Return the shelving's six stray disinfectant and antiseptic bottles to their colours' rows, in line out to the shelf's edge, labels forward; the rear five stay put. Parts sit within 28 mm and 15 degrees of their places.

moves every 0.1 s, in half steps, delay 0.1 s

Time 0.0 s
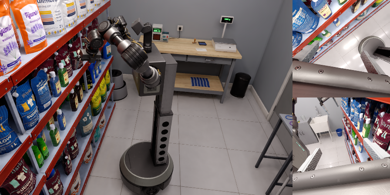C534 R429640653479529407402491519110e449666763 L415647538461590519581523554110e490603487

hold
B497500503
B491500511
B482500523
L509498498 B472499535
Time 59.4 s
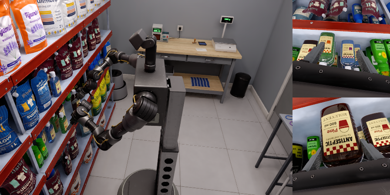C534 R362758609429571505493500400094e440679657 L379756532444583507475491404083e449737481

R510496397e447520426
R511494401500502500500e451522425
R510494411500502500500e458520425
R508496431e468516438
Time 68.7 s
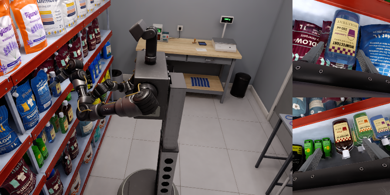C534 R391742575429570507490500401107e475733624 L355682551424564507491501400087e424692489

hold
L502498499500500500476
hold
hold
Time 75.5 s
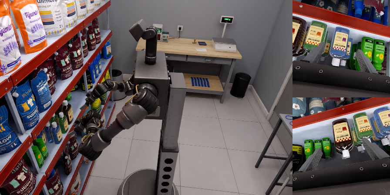C534 R391741575429570507490500401107e474733624 L383757522424564509489501401083e436712442

L520494496e488488498
Le498498501
hold
hold
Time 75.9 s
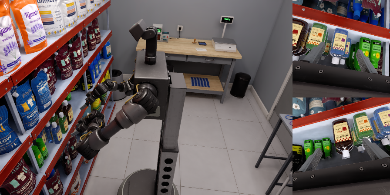C534 R391741575429570507490500401107e474733624 L387756521424564508489500401083e434709441

hold
hold
hold
L499498502
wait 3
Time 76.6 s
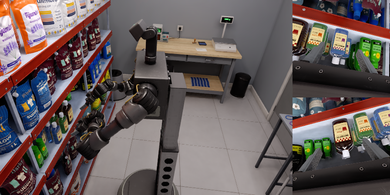C534 R391741575429570507490500401107e474733624 L387756521424564508489500401083e434709441

hold
hold
hold
hold
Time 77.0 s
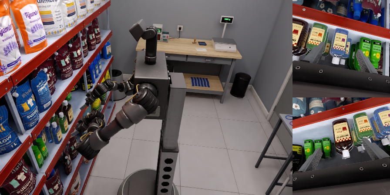C534 R391741575429570507490500401107e474733624 L387756521424564509489500401083e434709441

hold
hold
hold
hold
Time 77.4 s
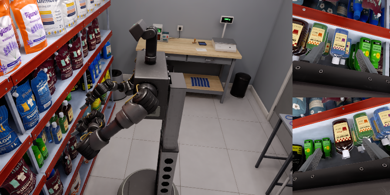C534 R391741575429570507490500401107e474733624 L387756521424564509489500401083e434709441

done
